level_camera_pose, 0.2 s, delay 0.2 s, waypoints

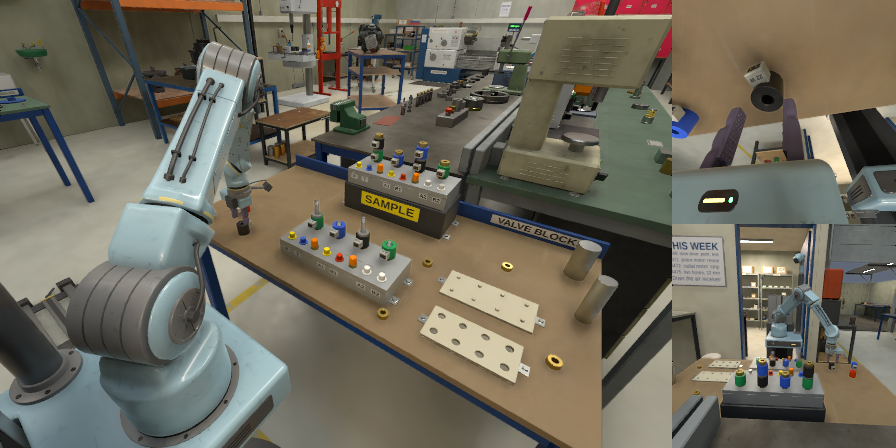R -287 511 806, 0 100 0, 80 0 -61, 46. Base. Camera 572, 0 55 84, 100 0 0
R428628451500600500580500439046 B500500500

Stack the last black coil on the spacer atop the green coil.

R429632452500600500579500439046 B500499500
